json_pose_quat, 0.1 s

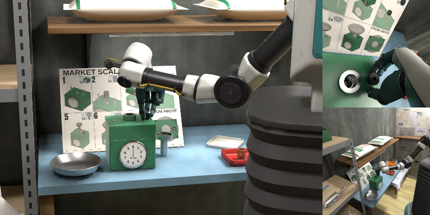R 519 -422 166, -1 1 -100, -10 -99 -1, 29, tips 16 25 124, 23 69 125, 6 69 124, -10 42 57, -22 41 51. Base. Camera 62 1148 620, 24 -94 -26, -97 -25 1
{"arm": {"position": [0.519, -0.422, 0.166], "rotation": [0.004, -0.999, 0.052, 0.004], "gripper": 0.029, "thumb": [0.016, 0.025, 0.124], "index": [0.023, 0.069, 0.125], "middle": [0.006, 0.069, 0.124], "ring": [-0.010, 0.042, 0.057], "little": [-0.022, 0.041, 0.051]}, "base": [0.000, 0.000, 0.000]}

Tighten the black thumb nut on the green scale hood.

{"arm": {"position": [0.519, -0.424, 0.165], "rotation": [0.001, -0.977, -0.213, 0.002], "gripper": 0.031, "thumb": [0.016, 0.024, 0.124], "middle": [0.006, 0.070, 0.124], "ring": [-0.010, 0.041, 0.065], "little": [-0.021, 0.039, 0.057]}}
